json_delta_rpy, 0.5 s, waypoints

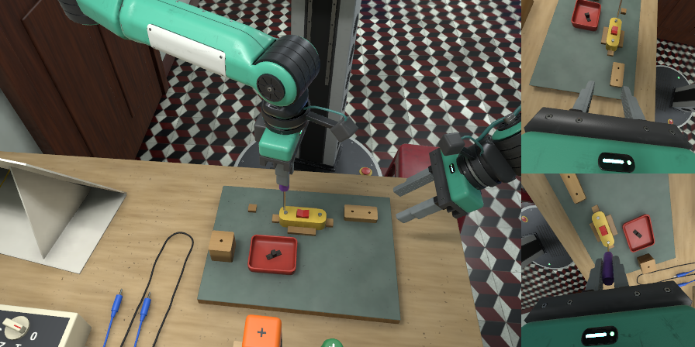R 560 89 160, 0 0 -100, 100 0 0, 16. L 517 291 101, 15 -65 -75, -98 -22 0, 46. Camera 993 222 700, -59 -24 -77, -33 94 -4

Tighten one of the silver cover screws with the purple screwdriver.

{"right": {"position": {"x": -0.7, "y": 0.0, "z": -1.0}, "rotation": {"roll": 0.3, "pitch": 0.0, "yaw": 42.7}, "grip": 0.00}, "left": {"position": {"x": 0.0, "y": 0.1, "z": 0.0}}}
